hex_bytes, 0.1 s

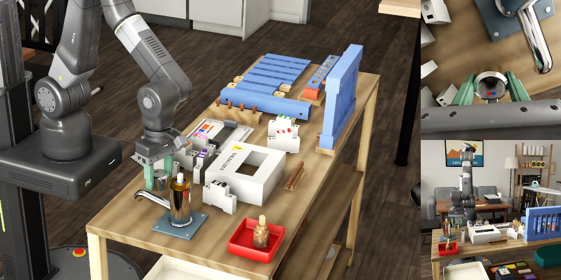R -111 873 1425, 0 100 0, -68 0 -73, 50. Base. Camera 1773, 1 47 88, 100 -2 0

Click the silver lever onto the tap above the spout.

84781F6E280080378DA1D800800800
